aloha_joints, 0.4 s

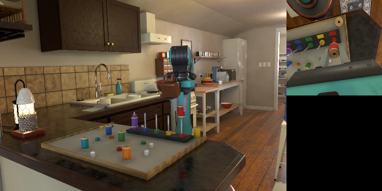R joints -48 -11 100 1 91 25, 361 376 154, 0 0 -100, -39 92 0, 30. Camera 1010 1173 337, -50 -86 -12, -86 51 -4
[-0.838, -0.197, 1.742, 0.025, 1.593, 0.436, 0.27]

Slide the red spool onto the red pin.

[-0.841, -0.204, 1.856, 0.025, 1.486, 0.436, 0.18]
